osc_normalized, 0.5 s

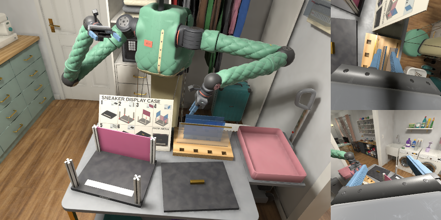R 575 -62 1402, 54 84 -7, 83 -52 20, 110. L 506 388 1055, 13 -37 -92, -96 -29 -2, 26. Base. Camera 1466 571 1767, -76 -27 -59, -37 93 5

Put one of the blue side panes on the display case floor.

[-0.003, 0.000, 0.001, 0.000, 0.000, 0.000, -1.00, -0.376, 0.395, -0.131, -0.002, 0.003, 0.024, 0.53, 0.000, 0.000, 0.000]
